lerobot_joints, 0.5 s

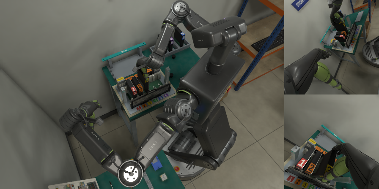R joints 110 -1 -103 111 -103 95 -47, 380 59 206, 1 2 -100, 93 -37 0, 96, tips 15 -9 124, 21 105 124, 4 104 125, -12 99 122, -28 105 101. L joints 134 97 -114 99 -61 89 128, 346 447 271, -1 -1 -100, -49 87 -1, 96, tips 15 12 123, 21 -106 124, 4 -106 125, -13 -107 122, -28 -104 102. Torso joints 463. Base. Camera -106 602 1136, 36 -39 -85, -76 -65 -2
{"right_j1.pos": 110.4, "right_j2.pos": -1.1, "right_j3.pos": -102.7, "right_j4.pos": 111.2, "right_j5.pos": -103.5, "right_j6.pos": 95.1, "right_j7.pos": -46.6, "right_grip.pos": 100, "right_thumb_x.pos": 15.3, "right_thumb_y.pos": -9.1, "right_thumb_z.pos": 124.0, "right_index_x.pos": 20.9, "right_index_y.pos": 105.1, "right_index_z.pos": 124.2, "right_middle_x.pos": 4.1, "right_middle_y.pos": 104.2, "right_middle_z.pos": 125.4, "right_ring_x.pos": -12.2, "right_ring_y.pos": 98.7, "right_ring_z.pos": 121.6, "right_little_x.pos": -27.9, "right_little_y.pos": 105.2, "right_little_z.pos": 101.5, "left_j1.pos": 134.2, "left_j2.pos": 96.8, "left_j3.pos": -114.2, "left_j4.pos": 98.5, "left_j5.pos": -60.6, "left_j6.pos": 89.0, "left_j7.pos": 127.6, "left_grip.pos": 100, "left_thumb_x.pos": 15.1, "left_thumb_y.pos": 12.0, "left_thumb_z.pos": 123.1, "left_index_x.pos": 21.1, "left_index_y.pos": -105.7, "left_index_z.pos": 124.2, "left_middle_x.pos": 4.0, "left_middle_y.pos": -106.2, "left_middle_z.pos": 125.3, "left_ring_x.pos": -12.6, "left_ring_y.pos": -106.9, "left_ring_z.pos": 121.5, "left_little_x.pos": -28.2, "left_little_y.pos": -104.4, "left_little_z.pos": 102.2, "t1.pos": 462.8, "forward.pos": 0.0, "left.pos": 0.0, "turn_left.pos": 0.0}

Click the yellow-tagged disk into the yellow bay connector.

{"right_j1.pos": 110.6, "right_j2.pos": -0.7, "right_j3.pos": -102.6, "right_j4.pos": 111.4, "right_j5.pos": -103.3, "right_j6.pos": 95.2, "right_j7.pos": -46.8, "right_grip.pos": 87, "right_thumb_x.pos": 16.2, "right_thumb_y.pos": 34.6, "right_thumb_z.pos": 126.1, "right_index_x.pos": 20.0, "right_index_y.pos": 78.4, "right_index_z.pos": 128.5, "right_middle_x.pos": 4.1, "right_middle_y.pos": 86.2, "right_middle_z.pos": 125.7, "right_ring_x.pos": -12.2, "right_ring_y.pos": 98.5, "right_ring_z.pos": 121.7, "right_little_x.pos": -27.8, "right_little_y.pos": 105.2, "right_little_z.pos": 101.5, "left_j1.pos": 134.2, "left_j2.pos": 96.8, "left_j3.pos": -114.2, "left_j4.pos": 98.5, "left_j5.pos": -60.6, "left_j6.pos": 89.0, "left_j7.pos": 127.6, "left_grip.pos": 100, "left_thumb_x.pos": 15.0, "left_thumb_y.pos": 12.0, "left_thumb_z.pos": 123.1, "left_index_x.pos": 21.1, "left_index_y.pos": -105.6, "left_index_z.pos": 124.2, "left_middle_x.pos": 4.0, "left_middle_y.pos": -106.2, "left_middle_z.pos": 125.3, "left_ring_x.pos": -12.6, "left_ring_y.pos": -106.9, "left_ring_z.pos": 121.5, "left_little_x.pos": -28.2, "left_little_y.pos": -104.3, "left_little_z.pos": 102.2, "t1.pos": 462.9, "forward.pos": 0.1, "left.pos": 0.1, "turn_left.pos": 0.0}
